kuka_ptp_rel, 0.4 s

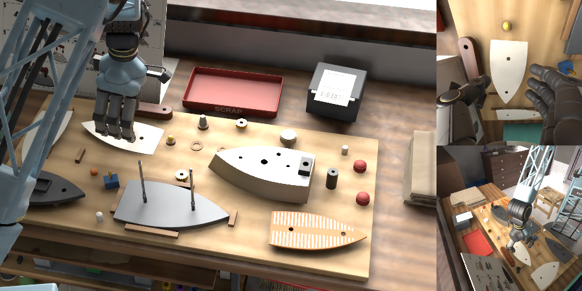R joints 39 47 28 99 -24 41 -160, 716 -192 80, 1 8 -100, -94 34 2, 74, tips 0 -50 176, 30 47 178, 0 47 178, -30 47 178. Torso joints 520. Base. Camera -401 -324 1088, 71 -5 -71, -8 -100 -2

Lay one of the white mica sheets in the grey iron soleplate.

PTP_REL {A1 -0.30, A2 0.96, A3 -0.46, A4 -0.12, A5 -0.43, A6 -0.81, A7 0.20}
GRIP(74.4)
